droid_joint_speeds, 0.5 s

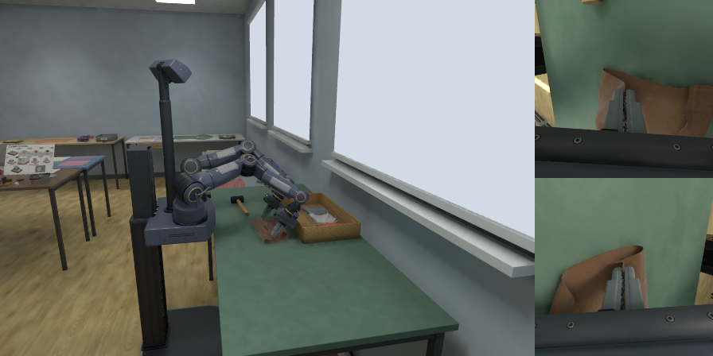R joints -33 92 -76 71 -129 -97 61, 451 -177 37, -60 0 -80, -80 0 60, 2. L joints 3 74 25 68 -30 88 -56, 445 73 36, -62 -1 -79, 79 0 -62, 2. Torso joints 596. Base. Camera 144 -1588 688, 19 95 -25, 98 -19 0

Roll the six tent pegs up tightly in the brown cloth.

[0.01, 0.01, 0.01, -0.02, 0.00, 0.00, 0.01, 0.86, 0.00, 0.02, -0.01, -0.03, 0.00, 0.00, -0.01, 0.88, 0.000, 0.000, 0.000, 0.000]
